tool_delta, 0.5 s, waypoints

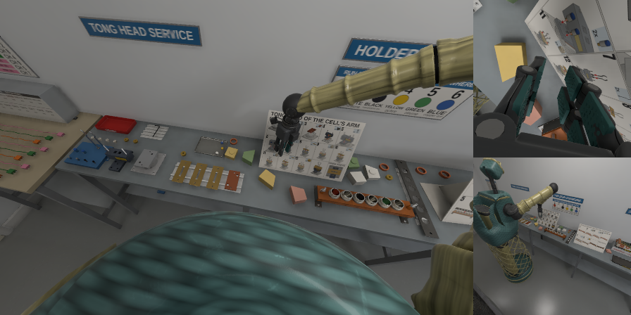R 209 620 500, 2 100 -2, 86 0 50, 28. Base. Camera 1637, 0 81 59, 100 0 0

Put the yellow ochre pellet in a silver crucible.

R662383493500501461500 B500500500
